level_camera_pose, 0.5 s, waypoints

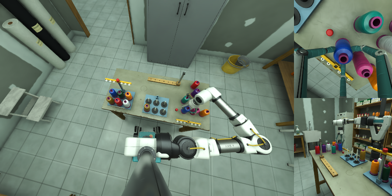R 368 930 252, 0 100 0, 100 0 7, 47, tips 0 -29 198, 26 16 200, -27 16 200. Base. Camera 1033, -1 93 36, 100 1 0
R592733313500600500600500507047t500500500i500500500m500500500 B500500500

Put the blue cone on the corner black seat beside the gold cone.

R576709314500600500600500507033t500519495i474484491m528483490
